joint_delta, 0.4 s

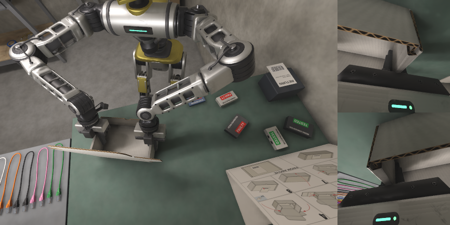R joints 95 33 -101 98 -109 70 -114, 532 -110 22, 40 3 -91, -7 100 0, 9. L joints 110 29 -119 102 -102 62 -98, 517 120 24, 41 4 -91, -8 100 0, 9. Torso joints 354. Base. Camera 612 254 641, -38 -15 -91, -19 98 -8

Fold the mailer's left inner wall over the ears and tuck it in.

R496502494505481493510491 L504502500503494501505491 B500500500
